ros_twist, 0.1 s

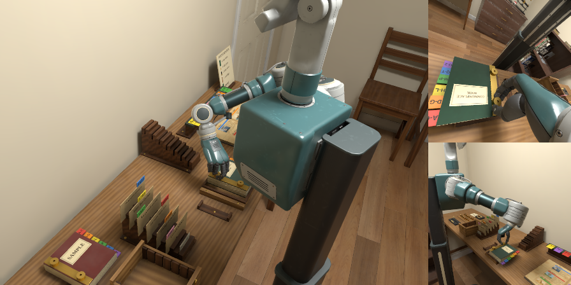R 343 -118 76, 1 -1 -100, -98 17 -1, 14, tips 15 32 124, 24 60 125, 7 61 125, -10 40 62, -21 39 56. Base. Camera -296 642 955, 53 -60 -60, -70 -71 9

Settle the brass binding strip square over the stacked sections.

twist: {linear: {x: -0.017, y: 0.038, z: 0.000}, angular: {x: 0.00, y: 0.00, z: 0.00}}
gripper: {position: 0.000}
thumb: {thumb_x: -0.001, thumb_y: 0.017, thumb_z: 0.000}
index: {index_x: -0.002, index_y: -0.011, index_z: 0.004}
middle: {middle_x: 0.000, middle_y: 0.000, middle_z: 0.000}
ring: {ring_x: 0.000, ring_y: 0.000, ring_z: 0.000}
little: {little_x: 0.000, little_y: 0.000, little_z: 0.000}
cmd_vel: {linear: {x: 0.000, y: 0.000}, angular: {z: 0.00}}
